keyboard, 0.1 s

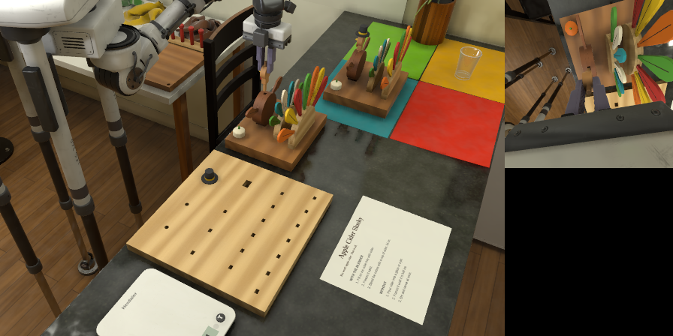R 45 633 1063, 0 100 0, 88 0 -47, 15. Base. Camera 844, 1 68 73, 100 -2 0

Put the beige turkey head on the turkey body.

> d1 f2 x15
